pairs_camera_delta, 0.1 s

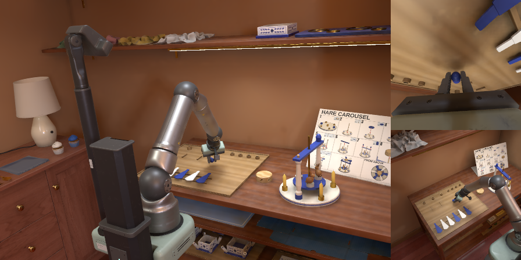R 87 157 1930, -2 63 77, -97 18 -17, 23. Camera 1594, -10 -94 -32

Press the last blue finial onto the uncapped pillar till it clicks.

position x=+7 y=-6 z=-29 rotation rx=-3.5 ry=-1.6 rz=-4.5 grip=-23
